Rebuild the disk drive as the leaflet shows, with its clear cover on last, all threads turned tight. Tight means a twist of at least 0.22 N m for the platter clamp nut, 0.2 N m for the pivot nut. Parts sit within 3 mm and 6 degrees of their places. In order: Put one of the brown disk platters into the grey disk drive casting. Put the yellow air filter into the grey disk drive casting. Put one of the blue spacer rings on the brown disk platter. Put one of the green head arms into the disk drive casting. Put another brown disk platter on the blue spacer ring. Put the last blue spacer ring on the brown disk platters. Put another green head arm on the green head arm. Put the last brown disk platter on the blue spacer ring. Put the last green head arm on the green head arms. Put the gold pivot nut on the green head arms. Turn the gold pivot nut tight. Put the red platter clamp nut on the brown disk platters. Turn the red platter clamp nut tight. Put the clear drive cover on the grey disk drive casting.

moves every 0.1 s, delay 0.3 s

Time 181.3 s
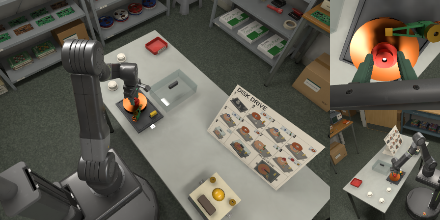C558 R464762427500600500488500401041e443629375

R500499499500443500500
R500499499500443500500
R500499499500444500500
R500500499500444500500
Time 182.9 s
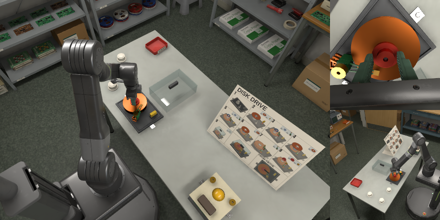C558 R463762427500600499490501600041e443629375

R501499499501499501477
R501499499501502501500
R500499499500522500500
R500500499499542500500
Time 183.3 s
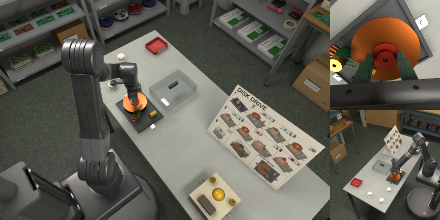C558 R463762427500600500486501599041e443629375

R500500499500550500500
R500500498500552500500
R500500498500553500500
R500500498500553500500
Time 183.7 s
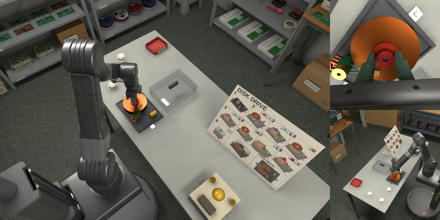C558 R463762427500600500527500596031e443629375

R500500498499553500500
R500500498499553500500
R500500498500553500500
R500500498500553500500
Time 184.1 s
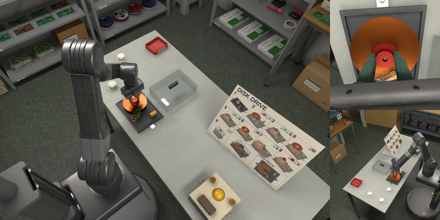C558 R463762427500600500588500547031e443629375

R500500498500552500500
R500500498500552500500
R500500498500553500500
R500500498500553500500
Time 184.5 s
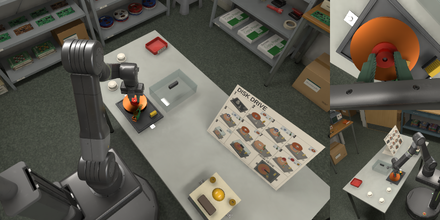C558 R463762427500600500595500469031e443629375

R500500498500553500500
R500500498500549500500
R500500498500530500500
R500500498500511500500
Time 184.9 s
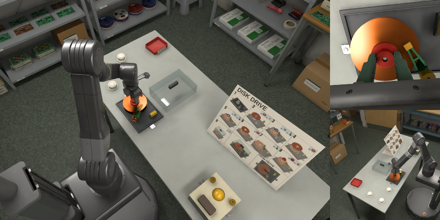C558 R463762427500600500544500410031e443629375

hold
hold
R500500498500509500500
R500500498500518500500
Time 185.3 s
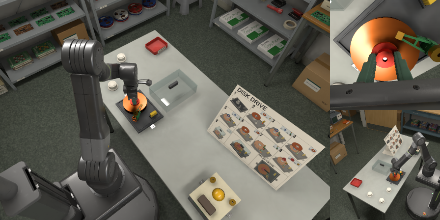C558 R463762427500600500508500400031e443629375

R500500498500521500500
R500500498500520500500
R500500498500513500500
hold
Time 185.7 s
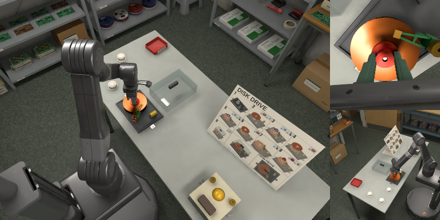C558 R463762427500600500491500400031e443629375

hold
R500500498500509501500
R500500498500519501500
R500500498500522500500
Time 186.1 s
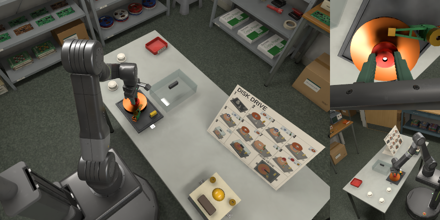C558 R463762427501600500476500403031e443629375

R500500498500520500500
R500499498500513500500
hold
hold
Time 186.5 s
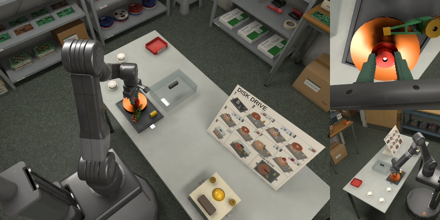C558 R463762427500600500452500412032e443629375

R500499498500509500500
R500499498500518500500
R500499498500522500500
R500499498499520500500
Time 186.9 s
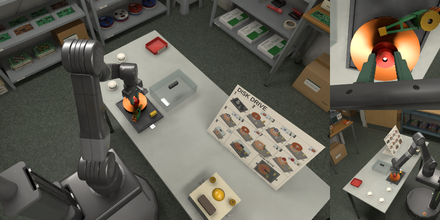C558 R463762427500600500444500417031e443629375

R500499499500512500500
R499499499500504500500
hold
hold
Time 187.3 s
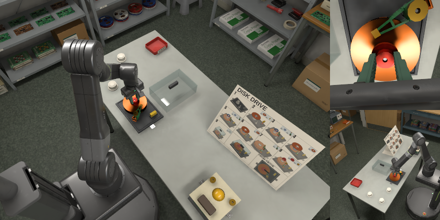C558 R464762427500600500422500437029e443629375

R500499499500510500500
R500499499500519500500
R500499499500522500500
R500499499500521500500
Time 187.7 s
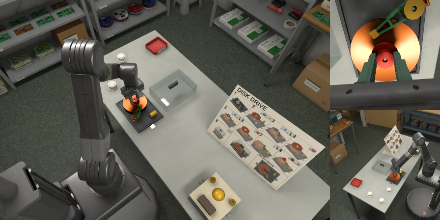C558 R464762427501600500420500439029e443629375

R500499499501514500500
hold
R500500499500502500500
hold
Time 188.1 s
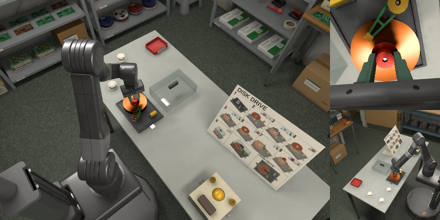C558 R463762427500600500406500465031e443629375

hold
R500499499500501500511
hold
hold
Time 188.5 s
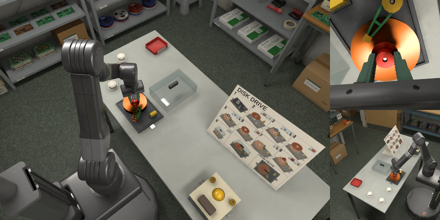C558 R463762427501600500406500467030e443629376

hold
hold
hold
R501488499500498500500
R505475500500495500500
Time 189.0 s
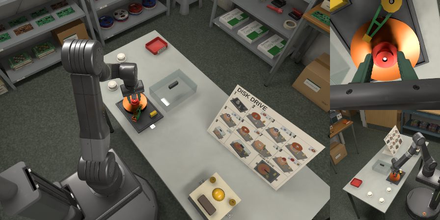C558 R463762427501600500405500468041e443629376

R515467502501483500500
R526465506500469501500
R533470509500462500500
R535477511500459500500
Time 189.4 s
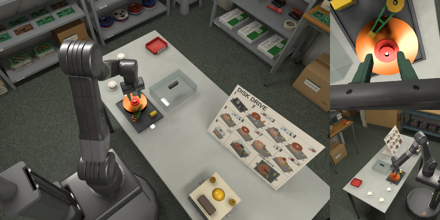C558 R466753427501600500410501456041e444626369

R537483512500458500500
R538488513500458500500
R539494515500457500500
R539499516500457500500
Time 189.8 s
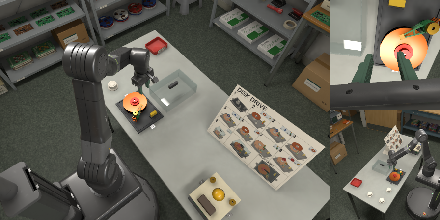C558 R482742432500600500451500413041e449626368

R539504517500456499500
R538509518501456499500
R536515520501459500500
R534519519500464500500
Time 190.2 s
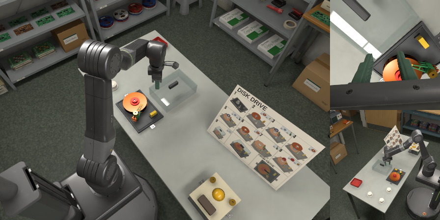C558 R499741440500600500515500401041e458631375

R527517515500477499500
R518512509501490499500
R508506503501497500500
hold
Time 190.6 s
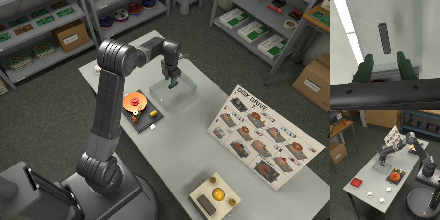C558 R514749448500600499561500421041e467640386

hold
hold
hold
hold
R499499499
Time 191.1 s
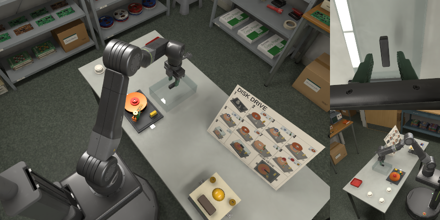C558 R516751449500600500563500422041e469642387

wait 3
R500506499
R501514499
R501517499
R501515499
R500508499500500499500
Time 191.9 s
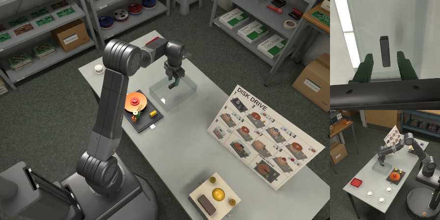C558 R515753450500600500563500422041e469643389

R500502499
hold
R500499499500500500460
hold
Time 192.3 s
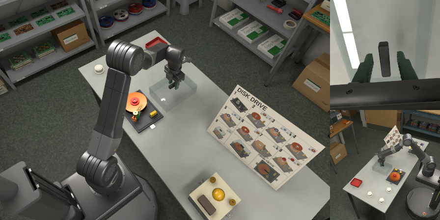C558 R516758450500600500563500422041e470645390

hold
hold
hold
hold
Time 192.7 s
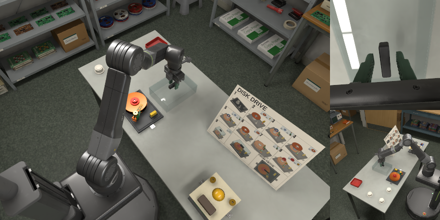C558 R516758450500600500563500422016e470645391

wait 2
R500487499
R500473500500497500500
R502459507501489500500
R502450512501481500500
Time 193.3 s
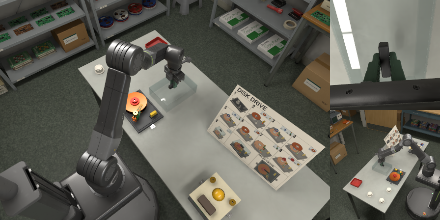C558 R516757450500600500563499422016e470644390

R495451509500475500500
R485456502500471500500
R474466491500469500500
R467474480500469500500
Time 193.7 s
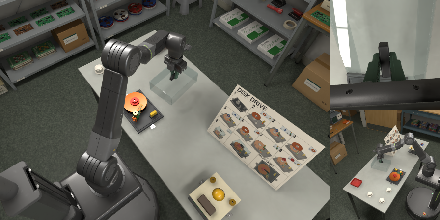C558 R516737454500600500581500442016e467639385

R463483473500470500500
R462489470500470501500
R461495468500469501500
R461499467500469500500
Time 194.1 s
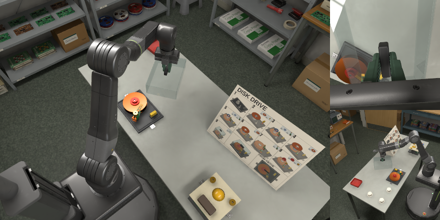C558 R502726447500600500599500486016e458630374

R462503467500470500500
R462506467500470500500
R463512467500474500500
R465516470499479501500
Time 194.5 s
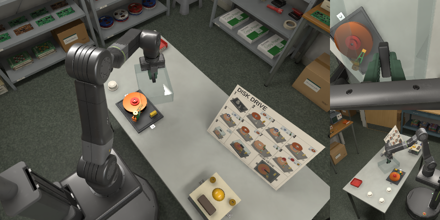C558 R485726433500600500594500533016e449623361

R474516478499488501500
R484513487500495500500
R493507494
hold
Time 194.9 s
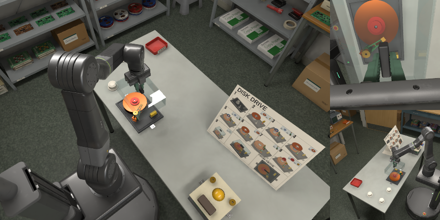C558 R470733421500600500579500561016e443619352

hold
hold
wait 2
R501499499
hold
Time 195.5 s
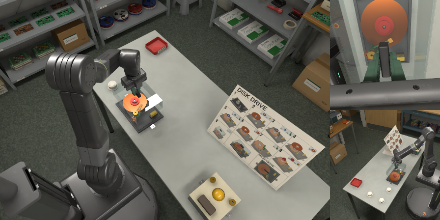C558 R469735420500600500579500562016e443619352

R500499499
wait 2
R500508499
R499518500
R499526500
R500528500
R500526499
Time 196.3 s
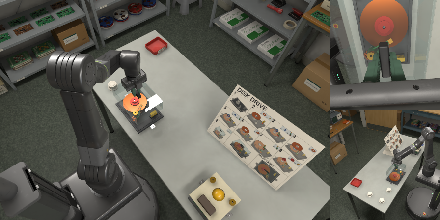C558 R469739420500600500579500562016e443620355

R500521499
R500514499
R500509498
R500506498
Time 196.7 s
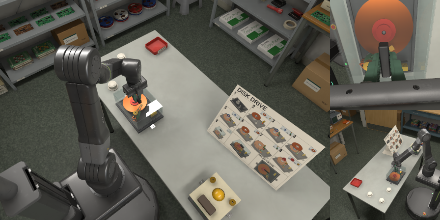C558 R468751420500600500578500562016e444623364

R500505499
R500503499
hold
hold
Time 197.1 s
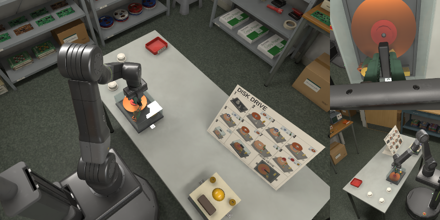C558 R468755420500600500579500562016e445625367

R500500499500500500516
hold
hold
hold
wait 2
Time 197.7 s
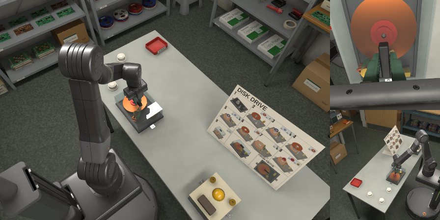C558 R468755420500600500579500562032e445625367

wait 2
R500488499500500500528
R500475499
R500461498
R500450497
R498448493
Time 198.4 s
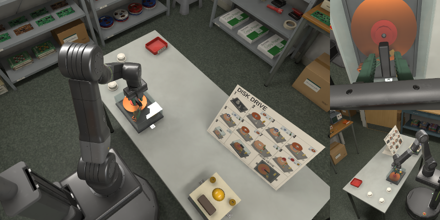C558 R468752420500600500579500562032e444623363

R496455488
R492475479
R489493472
R490501473
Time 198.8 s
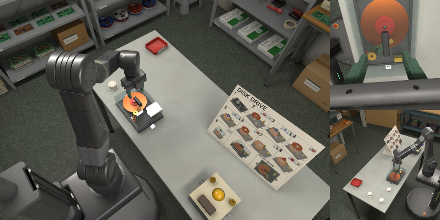C558 R468731418500600500579500562060e441618346

R492502480
R496501489
R499500496
hold
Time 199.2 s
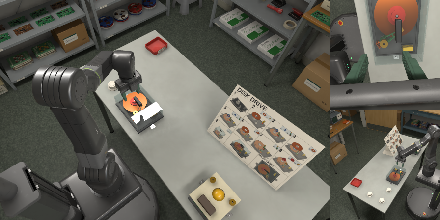C558 R464728408500600500579500562060e440616335

hold
hold
hold
hold
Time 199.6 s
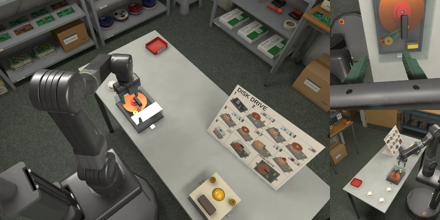C558 R463728406500600500579500562060e440616334

hold
hold
hold
hold
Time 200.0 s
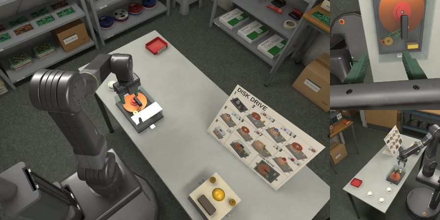C558 R463728406500600500579500562060e440616334

hold
hold
hold
hold
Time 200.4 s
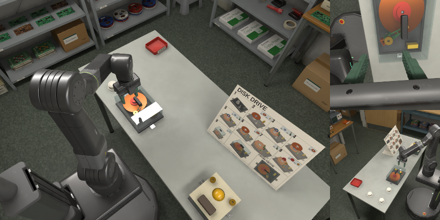C558 R463728406500600500579500562060e440616334

done
